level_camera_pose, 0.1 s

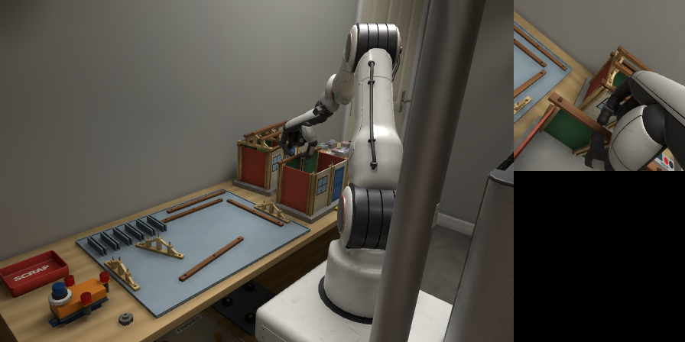R 159 454 1301, 2 100 -2, -78 2 62, 4, tips 25 49 154, 26 85 156, 9 64 89, -15 61 79, -31 59 72. Base. Camera 616, 1 36 93, 100 -4 0
R540613575502600498422502562004t500500500i500500500m500500500r500500500l500500500 B500500500

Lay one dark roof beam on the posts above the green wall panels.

R540613575502600498422502562010t500495500i499505500m500499508r501496507l500498506
